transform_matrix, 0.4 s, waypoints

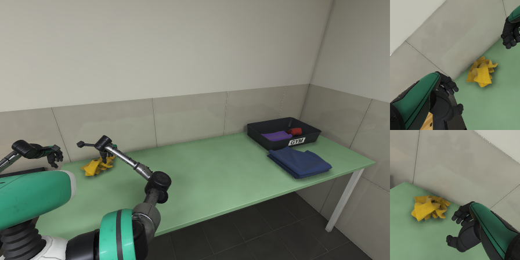R 699 -102 160, 18 15 -97, 98 -15 15, 37, tips 15 21 124, 21 73 125, 4 73 125, -12 73 121, -27 75 109. L 691 123 190, 18 -2 -98, -97 15 -18, 31, tips 15 -24 124, 21 -70 126, 4 -70 125, -13 -70 121, -27 -72 109. Base. Camera -279 -287 774, 84 -30 -45, -34 -94 1
right matrix: 0.120 0.977 0.177 0.699 0.977 -0.148 0.154 -0.102 0.177 0.154 -0.972 0.160; gripper: 0.037; thumb: 0.015 0.021 0.124; index: 0.021 0.073 0.125; middle: 0.004 0.073 0.125; ring: -0.012 0.073 0.121; little: -0.027 0.075 0.109
left matrix: -0.156 -0.972 0.177 0.691 -0.988 0.155 -0.022 0.123 -0.006 -0.178 -0.984 0.190; gripper: 0.031; thumb: 0.015 -0.024 0.124; index: 0.021 -0.070 0.126; middle: 0.004 -0.070 0.125; ring: -0.013 -0.070 0.121; little: -0.027 -0.072 0.109
base: 0.000 0.000 0.000

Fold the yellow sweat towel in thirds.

right matrix: 0.479 0.844 0.240 0.731 0.755 -0.536 0.378 -0.080 0.448 0.000 -0.894 0.102; gripper: 0.038
left middle: 0.004 -0.071 0.125; ring: -0.012 -0.071 0.121; little: -0.028 -0.072 0.109
